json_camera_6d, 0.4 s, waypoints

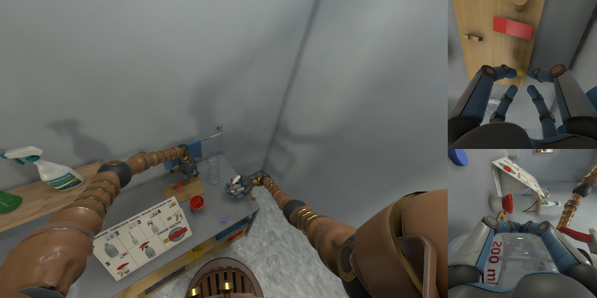R 19 269 985, -96 20 -20, -19 -98 -6, 4, tips 0 -18 174, 5 -4 173, -5 5 173, -19 2 171. L -254 197 1139, 0 67 74, -98 -15 13, 40, tips 0 30 179, 29 0 179, 0 -29 179, -29 0 178. Base. Camera 1039, 0 -68 -74
{"right": {"position": [0.019, 0.269, 0.985], "rotation": [0.211, 0.024, -0.977, -0.189, -0.980, -0.064], "gripper": 0.004, "thumb": [0.000, -0.018, 0.174], "index": [0.005, -0.004, 0.173], "middle": [-0.005, 0.005, 0.173], "ring": [-0.019, 0.002, 0.171]}, "left": {"position": [-0.254, 0.197, 1.139], "rotation": [-0.197, 0.728, -0.657, -0.980, -0.145, 0.134], "gripper": 0.040, "thumb": [0.000, 0.030, 0.179], "index": [0.029, 0.000, 0.179], "middle": [0.000, -0.029, 0.179], "ring": [-0.029, 0.000, 0.178]}, "base": [0.000, 0.000, 0.000]}

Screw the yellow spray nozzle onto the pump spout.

{"right": {"position": [0.018, 0.268, 0.985], "rotation": [0.209, 0.024, -0.978, -0.191, -0.979, -0.065], "gripper": 0.000, "thumb": [0.000, -0.008, 0.168], "index": [-0.013, 0.000, 0.161], "middle": [0.000, -0.013, 0.160], "ring": [-0.009, 0.000, 0.166]}, "left": {"position": [-0.253, 0.222, 1.155], "rotation": [-0.197, 0.721, -0.664, -0.980, -0.144, 0.135], "gripper": 0.026, "thumb": [0.000, 0.023, 0.176], "index": [0.020, 0.000, 0.175], "middle": [0.000, -0.019, 0.175], "ring": [-0.020, 0.000, 0.175]}, "base": [0.000, 0.000, 0.000]}
